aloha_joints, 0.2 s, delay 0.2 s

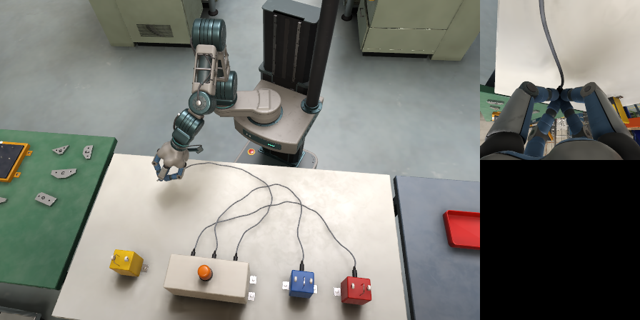R joints 62 -83 1 129 31 24 -11, 538 -162 84, 49 -31 -81, 86 29 41, 5, tips 0 -15 154, 14 0 154, 0 9 157, -8 0 157. Torso joints 533. Base. Camera 849 421 1100, -42 -31 -85, -50 86 -7
[1.079, -1.456, 0.024, 2.247, 0.543, 0.412, -0.184, 0.03, 0.000, -0.015, 0.154, 0.014, 0.000, 0.154, 0.000, 0.009, 0.157, -0.008, 0.000, 0.157, 0.533, 0.000, 0.000, 0.000]

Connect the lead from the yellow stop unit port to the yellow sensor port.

[1.082, -1.263, 0.101, 2.007, 0.293, 0.447, -0.537, 0.00, 0.000, 0.006, 0.140, -0.020, 0.000, 0.128, 0.000, -0.031, 0.122, 0.031, 0.000, 0.122, 0.533, 0.000, 0.000, 0.000]
